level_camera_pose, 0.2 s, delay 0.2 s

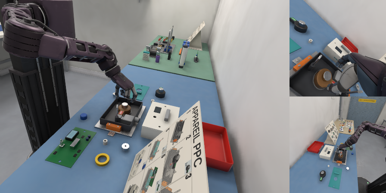R -40 404 661, 0 100 0, 97 0 -26, 55, tips 13 5 104, 20 73 105, 6 73 105, -9 33 56, -18 33 50. Base. Camera 1358, 6 50 86, 99 -11 0
R490601415500600500597500474055t500500500i500500500m500500500r500500500l500500500 B500500500

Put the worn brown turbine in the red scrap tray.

R490603417500600500597500475055t500499500
